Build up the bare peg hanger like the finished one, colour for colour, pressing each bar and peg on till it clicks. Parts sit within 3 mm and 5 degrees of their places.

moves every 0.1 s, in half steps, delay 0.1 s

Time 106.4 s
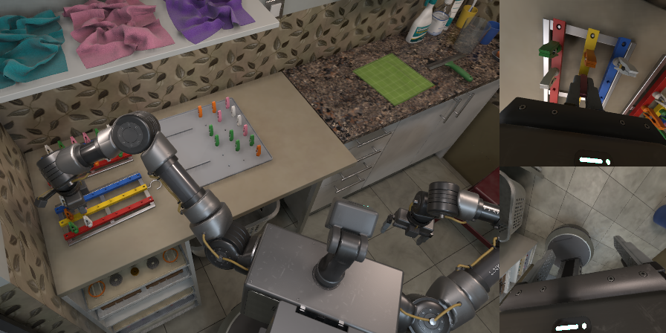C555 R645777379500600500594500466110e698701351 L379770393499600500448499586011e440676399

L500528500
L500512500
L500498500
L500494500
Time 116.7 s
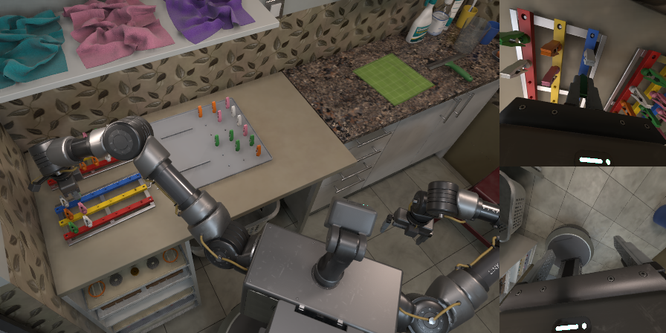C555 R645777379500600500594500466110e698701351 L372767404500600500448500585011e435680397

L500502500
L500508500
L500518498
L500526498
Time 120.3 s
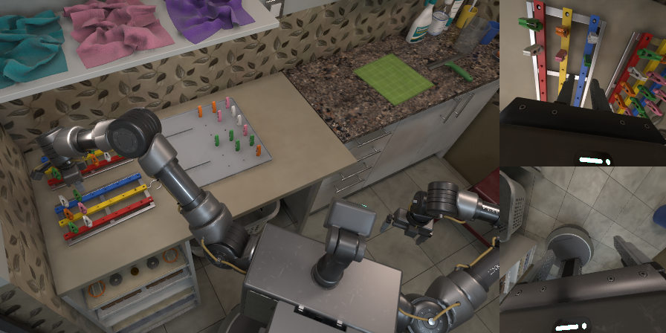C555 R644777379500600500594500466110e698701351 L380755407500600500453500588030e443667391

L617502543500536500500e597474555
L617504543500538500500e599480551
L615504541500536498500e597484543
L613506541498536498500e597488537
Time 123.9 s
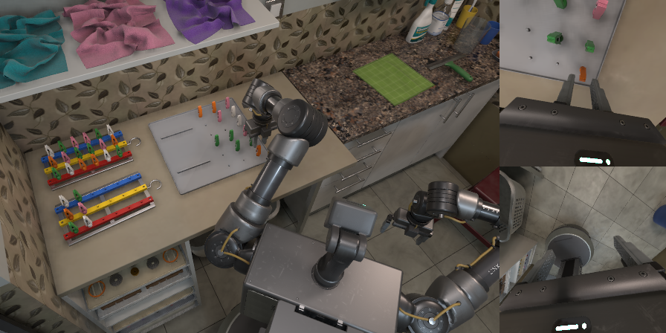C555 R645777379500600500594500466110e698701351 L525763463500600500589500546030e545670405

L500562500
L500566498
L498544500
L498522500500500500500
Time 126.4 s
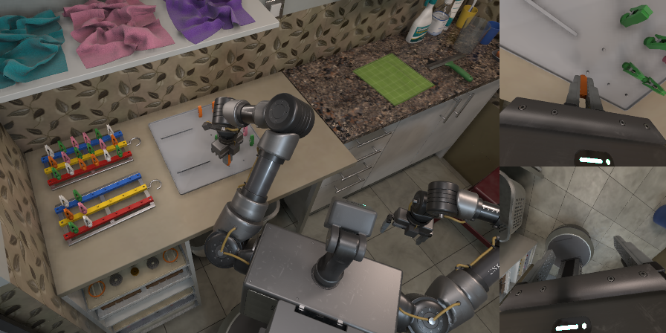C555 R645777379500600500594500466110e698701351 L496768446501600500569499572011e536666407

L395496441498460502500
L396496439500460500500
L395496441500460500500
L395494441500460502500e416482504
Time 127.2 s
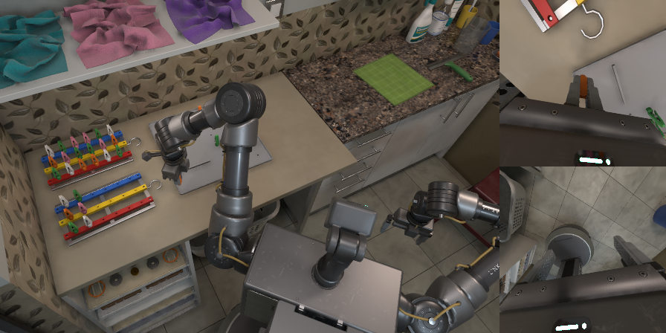C555 R645777379500600500594500466110e698701351 L452766419500600500517500599011e505659410

L395496441500460500500e404494486
L395496441498460502500e404496480
L395496441500462502500
L397494441500462502500
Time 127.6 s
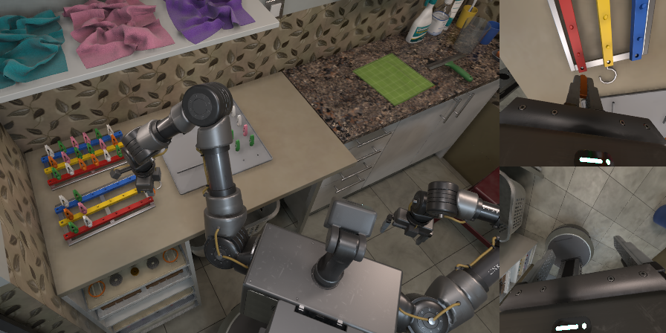C555 R645777379500600500594500466110e698701351 L431765407500600500489500599011e485658407

L395496441500460500500
L397496441500460500500
L399496443500462502500
L407496446500464502500e425522476
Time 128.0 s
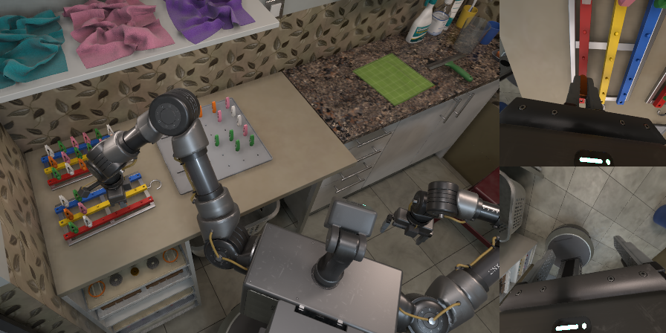C555 R645777379500600500594500466110e698701351 L410765395501600500462500592011e466659401

L425504458500474502500
L449516471498486500500
L472518485
L490510494
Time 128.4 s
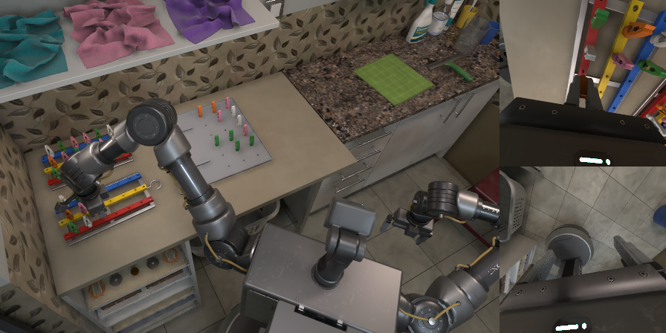C555 R644777379500600500594500466110e698701351 L396766387501600500448501585011e453663396

hold
hold
hold
hold
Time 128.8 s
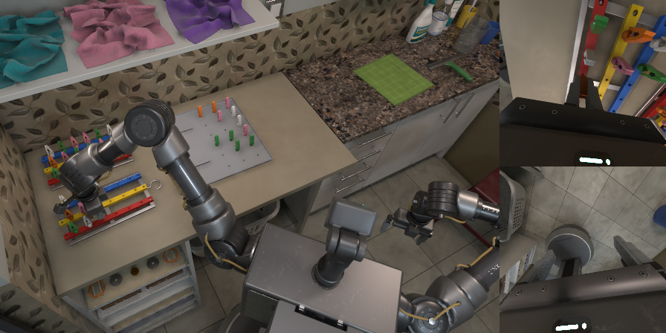C555 R645777379500600500594500466110e698701351 L396767387500600500448500585011e451664396

hold
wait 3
L500504498
L500510498
L500518498
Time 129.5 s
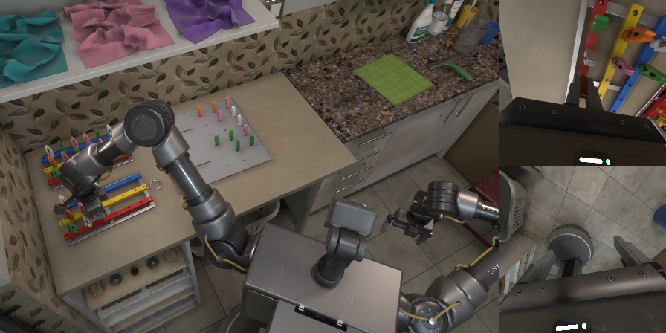C555 R645777379500600500594500466110e698701351 L396767386500600500448500585011e451664396

L500526500
L502530500
L502536500
L502534500500500498500
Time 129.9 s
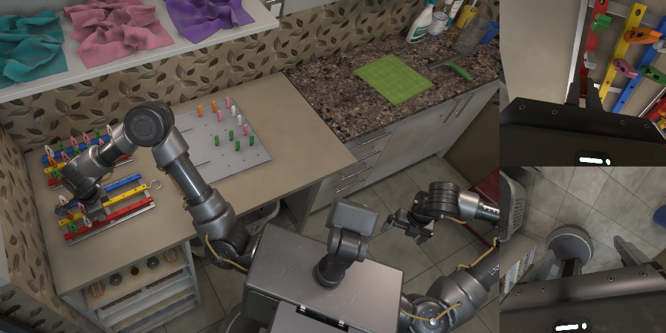C555 R645778379500600500594500466110e698701351 L395770386499600500448499586011e450666397

L502524500
L502510500
L502496500
L502494500
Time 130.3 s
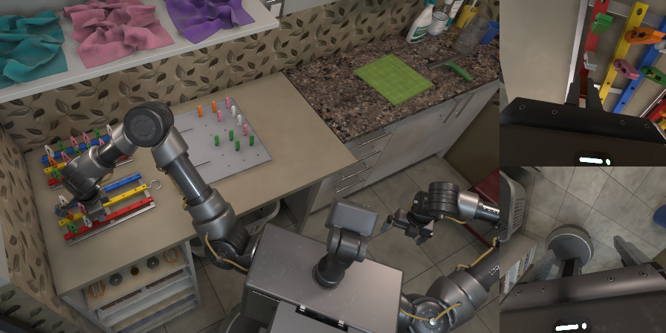C555 R645778379500600500594500466110e698701351 L395770386499600500448499586011e450666398

hold
hold
hold
L500496500
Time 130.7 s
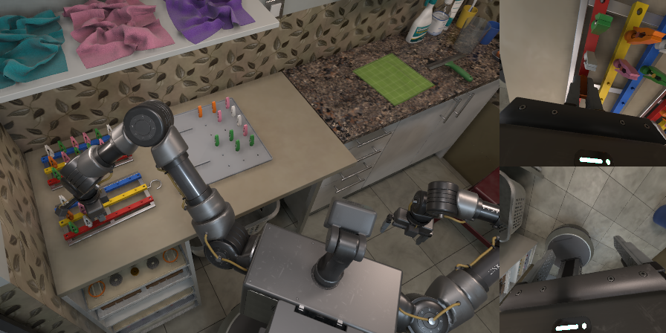C555 R645777379500600500594500466110e698701351 L396770386500600500448500585011e450666397

hold
L500498500
L500500500
L500502500500500500519
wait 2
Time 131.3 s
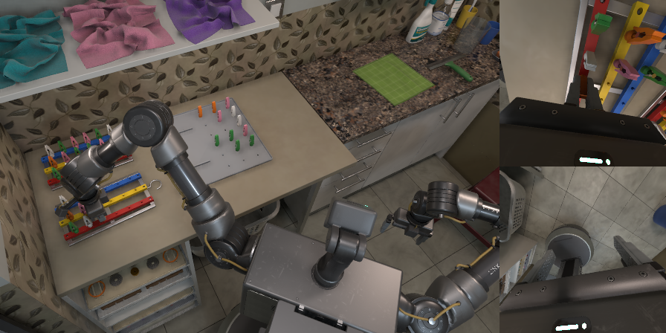C555 R645777379500600500594500466110e698701351 L396770386500600500448500586011e450666397

hold
hold
hold
L500484500
L500454500e520484499
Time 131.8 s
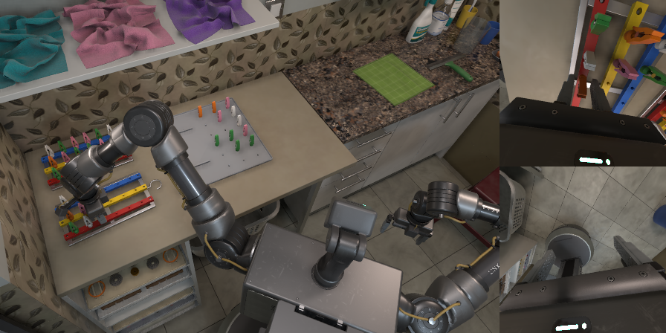C555 R645777379500600500594500466110e698701351 L396770386500600500448500586030e450666398

L504432502e530478499
L508428504e534474495
L522446517500504500500e538478501
L539472537500512500500e548484517
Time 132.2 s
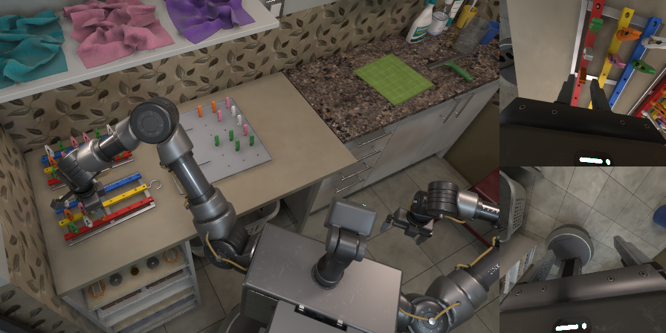C555 R645777379500600500594500466110e698701351 L396759387500600500448500586030e455662397

L557492555500522500500
L568502566500532500500
L572504568500538500500
L572504566500540498500
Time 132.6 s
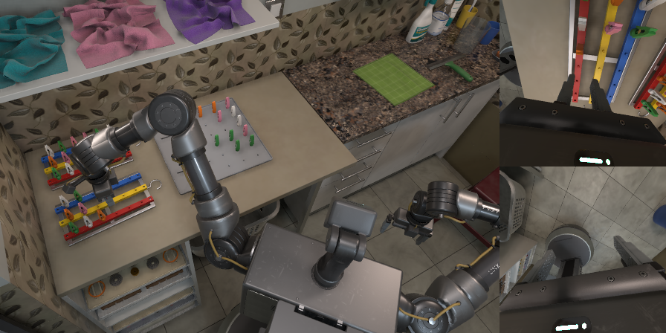C555 R644777379500600500594500466110e698701351 L406756397499600500461500592030e467660403

L570504566500540498500
L570506568500538500500e565504524
L572506570500540500500
L572504568500540500500
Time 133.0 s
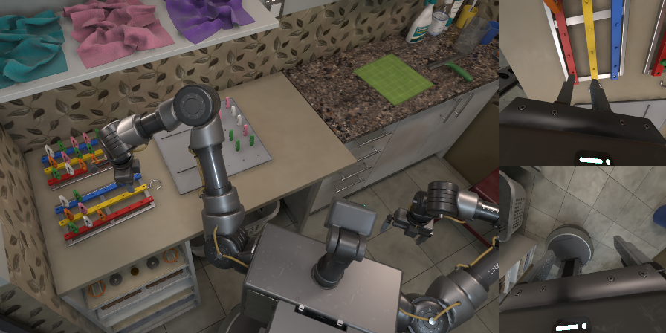C555 R644777379500600500594500466110e698701351 L420757410500600500487500599030e480661410

L572502566502540498500
L570504566502540498500
L570504568500540498500
L570504568500540500500e558510511
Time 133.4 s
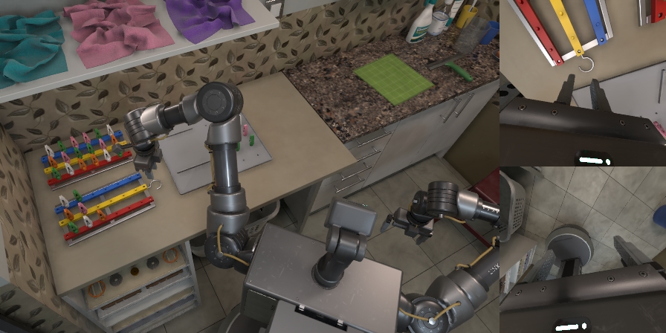C555 R645777379500600500594500466110e698701351 L433757423500600500512500599030e494663415

L572504568500540500500e556510507
L572504568502540500500e552510507
L570504566502540500500e548514507
L570504568500540500500e544514507
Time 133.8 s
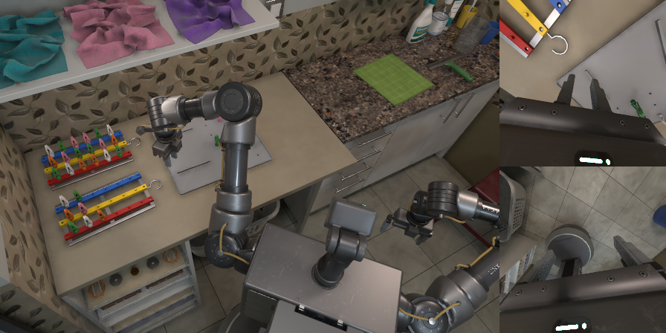C555 R645777379500600500594500466110e698701351 L449759438500600500542500591030e505665417

L572506568500540500500
L572504568500538498500
L570504566500538498500
L570504568502540500500
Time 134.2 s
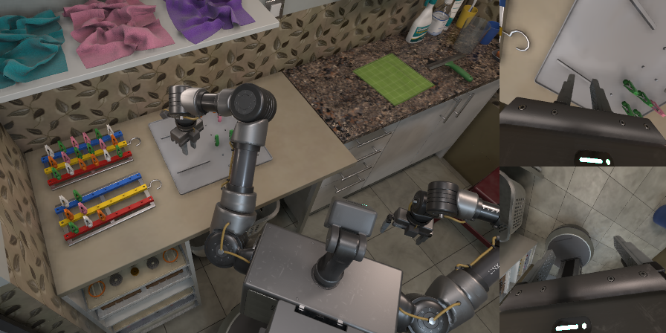C555 R645777379500600500594500466110e698701351 L463760452500600500565501576030e514669419

L572506568502540500500
L570504568500540500500
L564506560500534498500e508516510
L549512547502522498500e504512508
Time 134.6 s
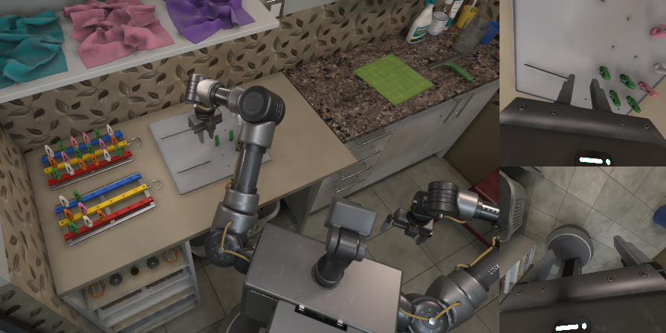C555 R645777379500600500594500466110e698701351 L478760466499600500584501554030e520673421

L531512529
L514508514500502500500
L504502504500500500500
hold
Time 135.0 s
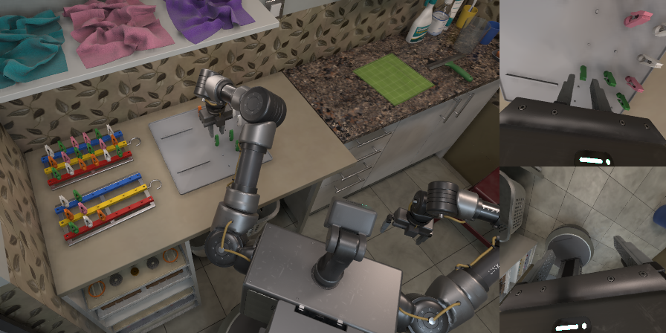C555 R645777379500600500594500466110e698701351 L485763473500600500589500546030e520675422

hold
hold
hold
L498532500
L498562500
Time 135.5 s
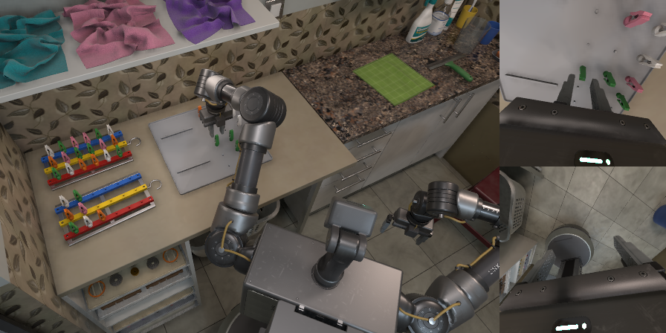C555 R645777379500600500594500466110e698701351 L485763473500600500589500546030e520675423

L500566500
L500544500
L500522500
L500508498
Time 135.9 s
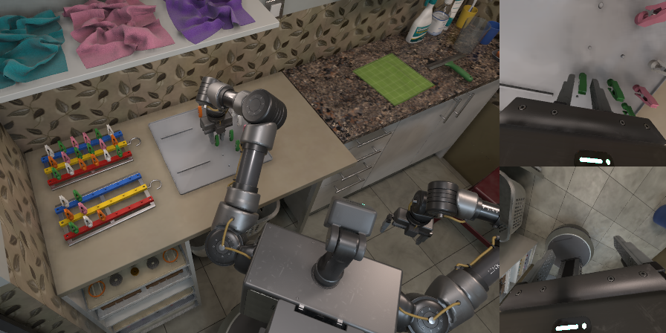C555 R645777379500600500594500466110e698701351 L485774473500600500589500546030e522682426

L500502500
hold
L500500500500500500470
hold
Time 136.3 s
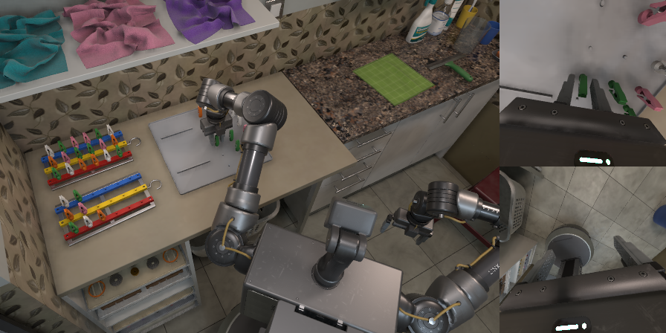C555 R645777379500600500594500466110e698701351 L485775473500600500589500546030e522683427

hold
hold
hold
hold
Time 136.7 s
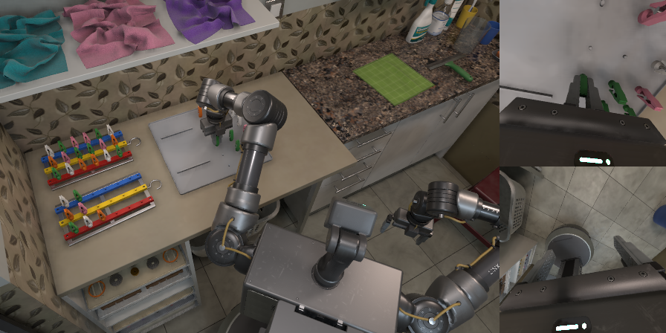C555 R645777379500600500594500466110e698701351 L485775473500600500589500546011e522683427

L500494500
L500486500
L492476494
L480472483
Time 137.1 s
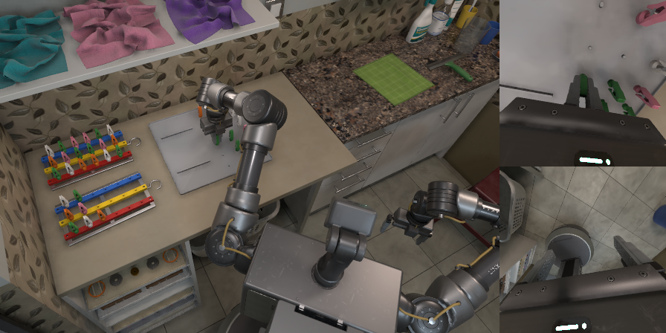C555 R645777379500600500594500466110e698701351 L485773473500600500589500546011e522682427

L461474469500494500500e484474488
L441484456500480500500
L429492446500468500500
L425496442498462500500
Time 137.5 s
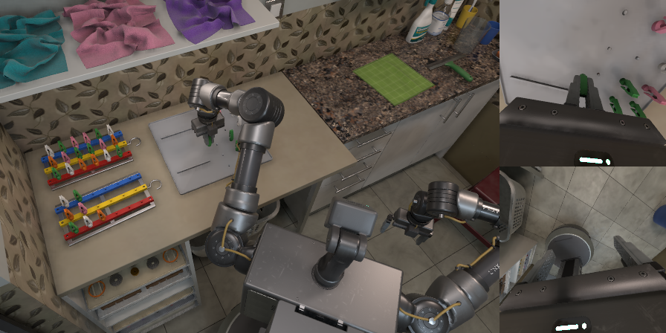C555 R645777379500600500594500466110e698701351 L476769466500600500584500553011e519678424

L425496442498460500500
L423496442500460500500e456482495
L423496442500460500500e454482495
L421496442500460502500e452484495
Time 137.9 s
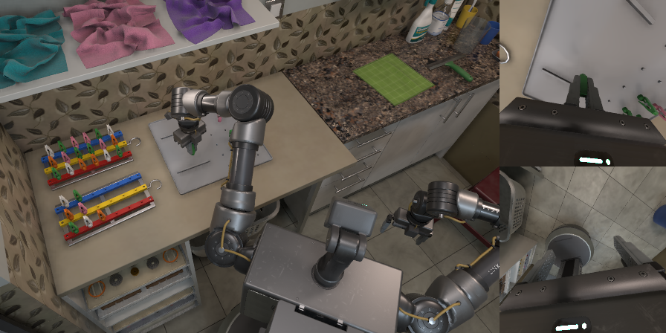C555 R645777379500600500594500466110e698701351 L461768455500600500567499574011e512675424

L423496442498460502500
L425496444500462500500
L425496442500460500500
L425496442500462500500
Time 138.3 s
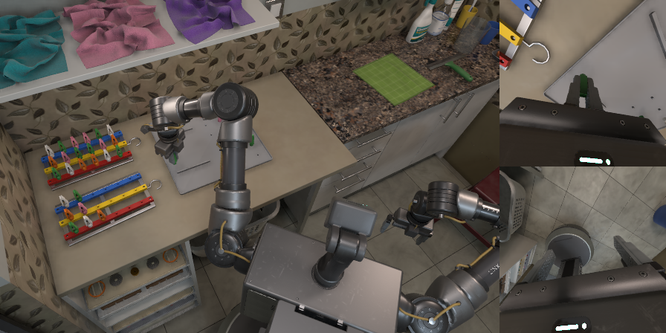C555 R645777379500600500594500466110e698701351 L446767443500600500544499590011e502672423

L424496440498460500500
L423496442498460500500e434488484
L423494444500460502500
L423494442500462502500
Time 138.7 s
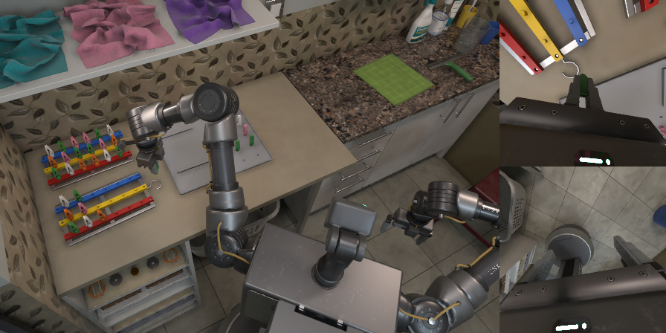C555 R645777379500600500594500466110e698701351 L431766431501600500517500599011e489670420

L423496442500462500500
L423496442500460500500
L425496444500460500500
L425496444500460502500e431494466
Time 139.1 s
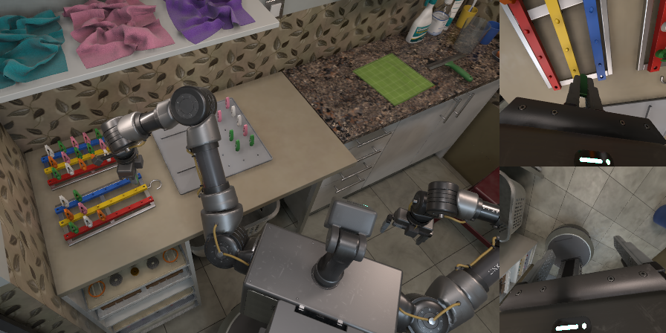C555 R645777379500600500594500466110e698701351 L415765419500600500490500599011e475668416

L423496442500460502500
L424496440500460500500
L423496442498462500500
L427498444498462500500
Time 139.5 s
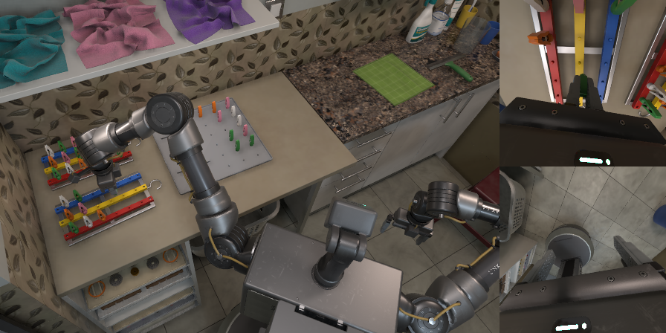C555 R645777379500600500594500466110e698701351 L400765407501600500463500593011e461668408

L439504452500470502500
L457514467
L476516483
L490510494
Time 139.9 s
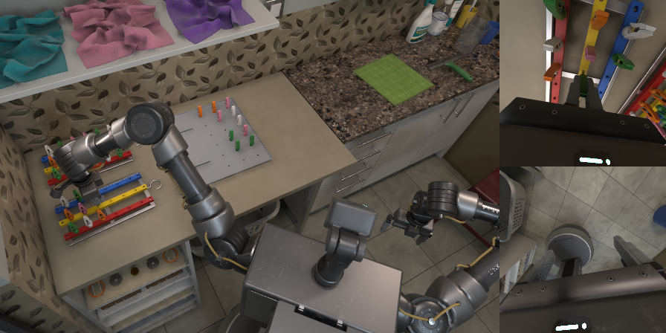C555 R644777379500600500594500466110e698701351 L389766398500600500448500585011e450670402

hold
hold
hold
hold
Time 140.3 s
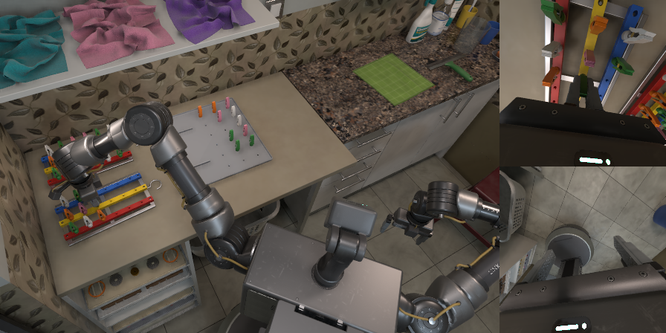C555 R645777379500600500594500466110e698701351 L389767398500600500448500585011e448671402

L502504502
L502508502
L502518500
L500526500
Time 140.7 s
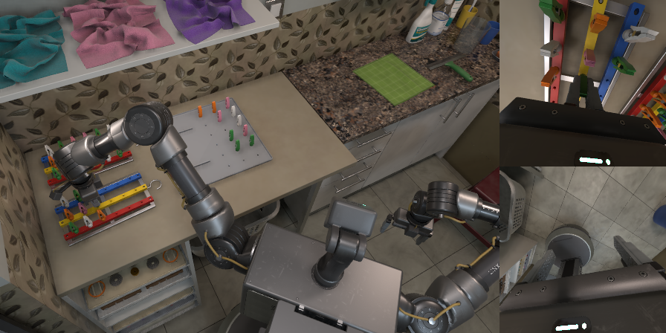C555 R645777379500600500594500466110e698701351 L389768398500600500448500585011e448671402

L500532500
L500538500
L500536500
L500528500
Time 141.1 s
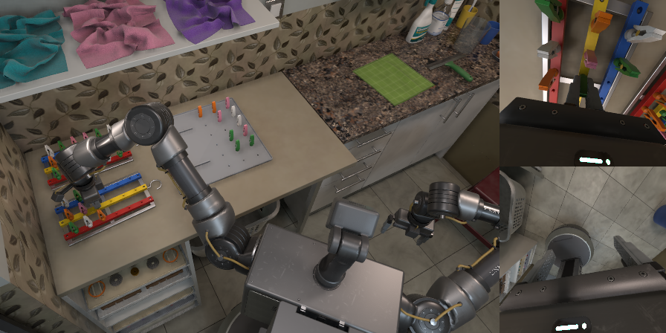C555 R645778379500600500594500466110e698701351 L389770398498600500448499586011e448673403

L500514500e496500494
L500500500
L500496500
hold
hold
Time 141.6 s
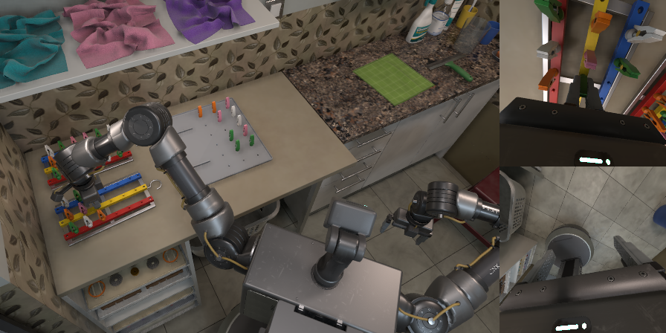C555 R644777379500600500594500466110e698701351 L389770398500600500448500585011e448672402

hold
hold
L500498500
L500500500500500500519
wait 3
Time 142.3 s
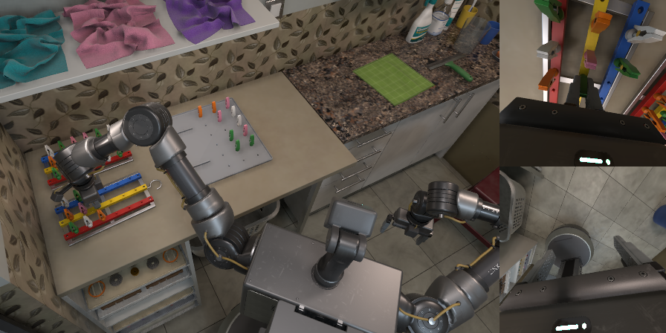C555 R645777379500600500594500466110e698701351 L389770398500600500448500585011e448672402

hold
hold
L500496500
L500472500
L500446500
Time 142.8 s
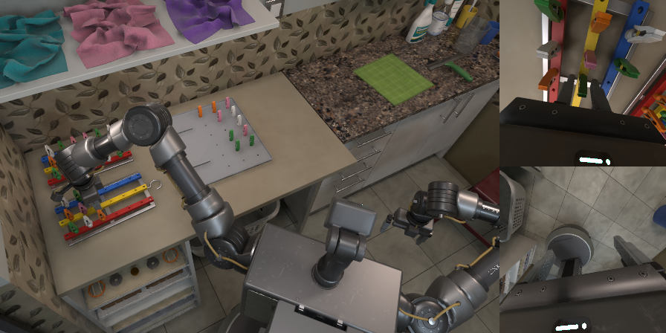C555 R645777379500600500594500466110e698701351 L389770398500600500448500585030e448672402

L504430502
L512434504
L531454521500504500500
L553480537500512500500
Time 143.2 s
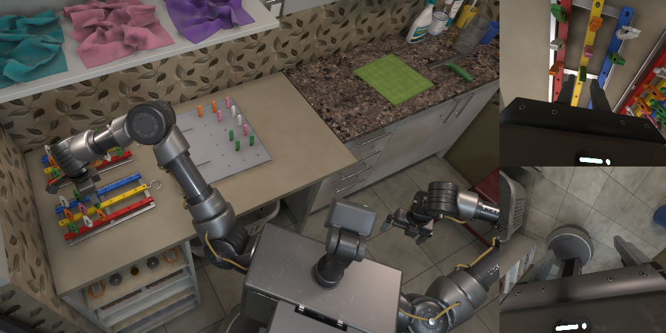C555 R645777379500600500594500466110e698701351 L390758399500600500448500585030e452666399

L575498554500522500500e567488536
L588502562500532500500e577490540
L596504567500536500500e583494542
L596504565500538498500e585500540
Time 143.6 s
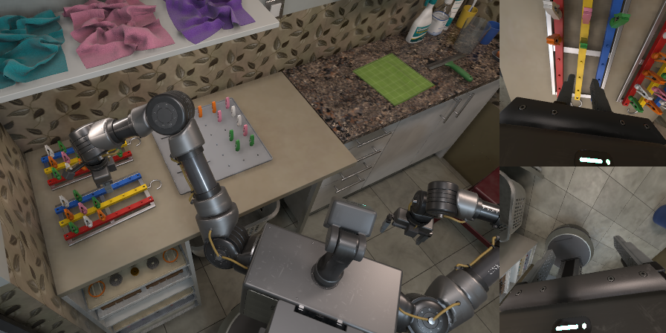C555 R644777379500600500594500466110e698701351 L403756409499600500460500592030e465663405

L594504564500538498500e583502534
L594504566500538498500e583504528
L592504566500538500500e581504522
L594504566500538500500
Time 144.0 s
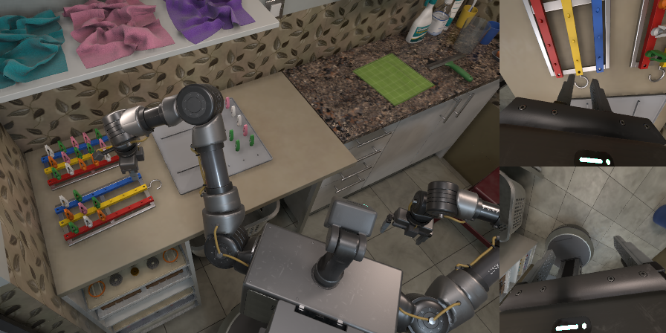C555 R645777379500600500594500466110e698701351 L420757420500600500483500598030e482663413

L594504564500536500500
L596504567500538498500
L594504566500538498500
L592504566500538500500
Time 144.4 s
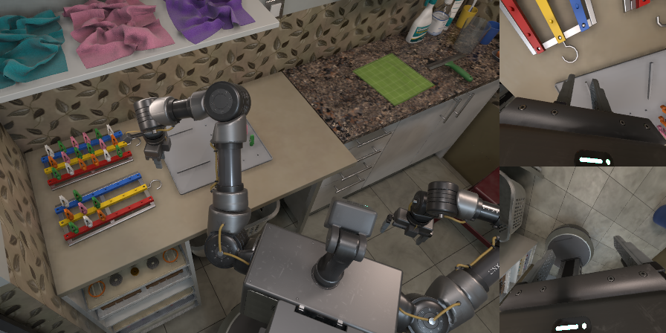C555 R645777379500600500594500466110e698701351 L438758434499600500509500600030e499665417

L594504564500538500500e564510502
L594504564502538498500e556508497
L592504564502538498500e550510499
L592504566500538500500e550516501
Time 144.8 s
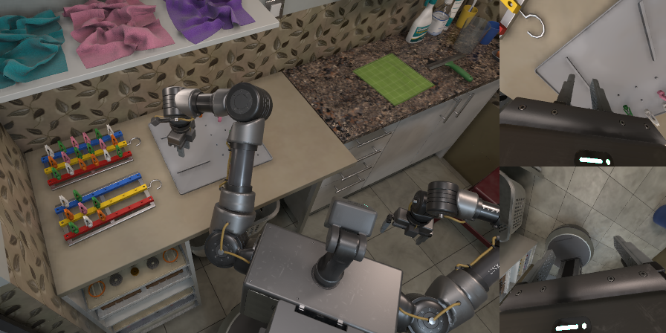C555 R645777379500600500594500466110e698701351 L457758448500600499535501594030e512668418

L594504566500536500500
L594504566500536500500
L594504566502538498500
L592504566502538498500
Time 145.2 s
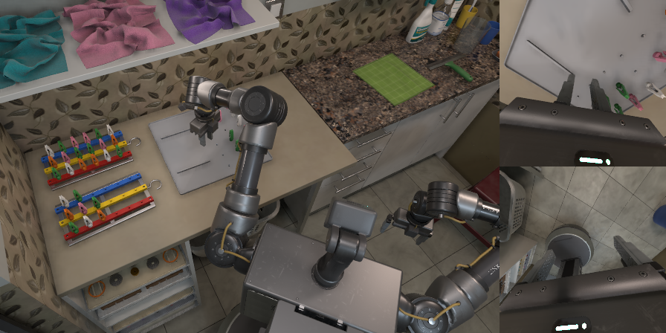C555 R645777379500600500594500466110e698701351 L478759463499600499561501580030e521671419

L592504566500538498500
L592504566500538500500
L590506564500536500500e506520512
L586506560502534500500
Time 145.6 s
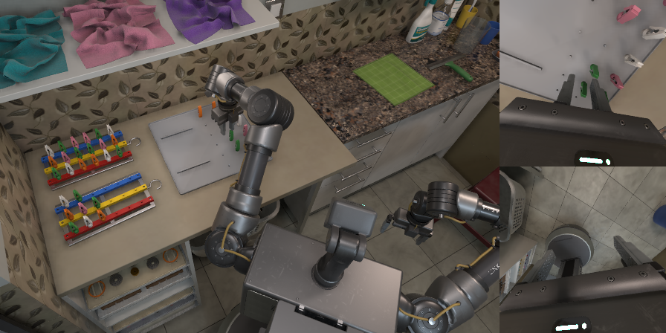C555 R645777379500600500594500466110e698701351 L497760477500600499580501561030e526676421

L567508548502522498500
L547512533500512498500
L524508517500504498500
L508504506
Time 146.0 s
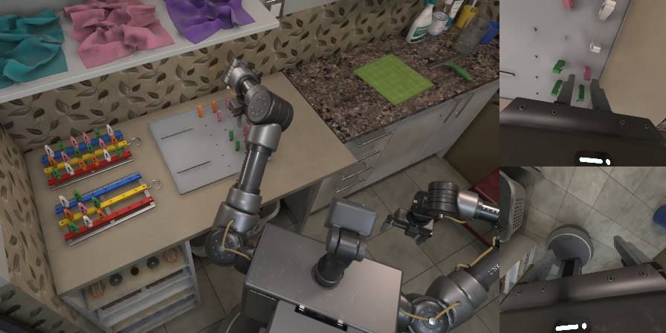C555 R645777379500600500594500466110e698701351 L511762487500600500589501546030e525681425

hold
hold
hold
L498534500
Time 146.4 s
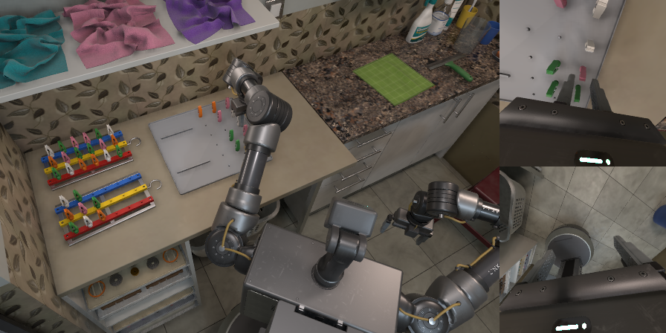C555 R645777379500600500594500466110e698701351 L512763487500600500589500546030e525681425

L498562498
L500566498
L500544500
L500522500
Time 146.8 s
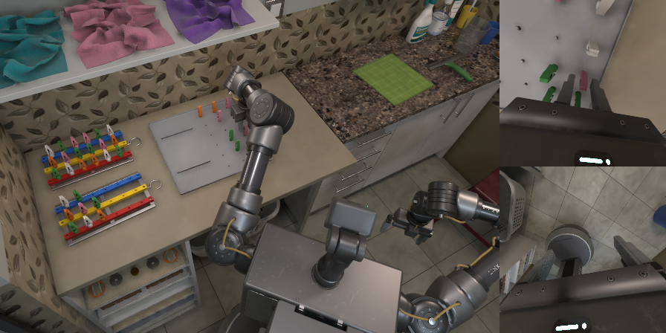C555 R645777379500600500594500466110e698701351 L512772487500600500589500546030e528686427

L500508500
hold
hold
L500500500500500500470
